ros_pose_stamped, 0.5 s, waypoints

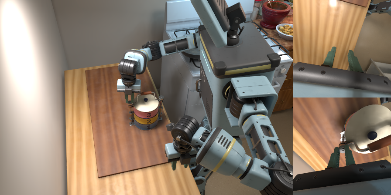R 459 -3 197, 1 0 -100, -100 8 -1, 16. L 273 421 261, -1 0 -100, -99 -17 1, 35. Base. Camera 427 924 1097, -4 -72 -69, -100 5 0
right_pose: {position: {x: 0.4595, y: -0.0028, z: 0.1970}, orientation: {x: -0.680, y: 0.734, z: -0.004, w: 0.007}}
right_gripper: {position: 0.0159}
left_pose: {position: {x: 0.2734, y: 0.4212, z: 0.2611}, orientation: {x: 0.763, y: -0.646, z: -0.003, w: 0.002}}
left_gripper: {position: 0.0347}
base: {forward: 0.0000, left: 0.0000, turn_left: 0.000}

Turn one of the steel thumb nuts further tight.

right_pose: {position: {x: 0.4584, y: 0.0007, z: 0.1886}, orientation: {x: -0.678, y: 0.735, z: -0.001, w: 0.009}}
right_gripper: {position: 0.0329}
left_pose: {position: {x: 0.2743, y: 0.4220, z: 0.2608}, orientation: {x: 0.764, y: -0.646, z: -0.003, w: -0.001}}
base: {forward: 0.0008, left: -0.0004, turn_left: 0.000}
